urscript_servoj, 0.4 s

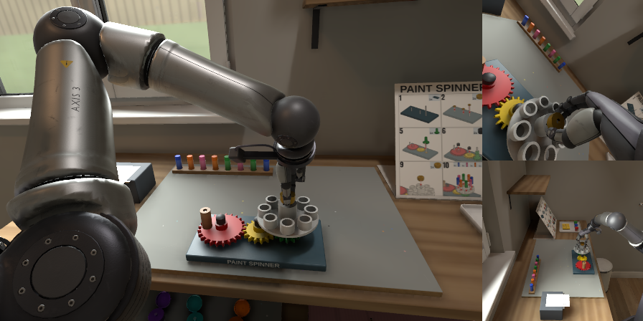R joints 129 -5 -84 130 -80 68 77, 285 -456 133, -1 0 -100, 87 -49 -1, 22, tips 13 21 104, 20 56 105, 5 56 105, -8 36 47. Torso joints 694. Base. Camera -146 -245 435, 87 -25 -43, -30 -95 -6
servoj([2.2458, -0.0871, -1.4634, 2.2648, -1.4034, 1.1879, 1.3456])
rq_move(185)
set_thumb([0.013, 0.021, 0.104])
set_index([0.020, 0.056, 0.105])
set_middle([0.005, 0.056, 0.105])
set_ring([-0.008, 0.036, 0.047])
set_torso([0.694])
set_base([0.000, 0.000, 0.0000])

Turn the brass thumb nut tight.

servoj([2.1307, -0.3203, -1.4379, 2.3436, -1.4066, 0.8448, 2.0687])
rq_move(188)
set_thumb([0.013, 0.020, 0.104])
set_index([0.020, 0.057, 0.106])
set_middle([0.005, 0.057, 0.105])
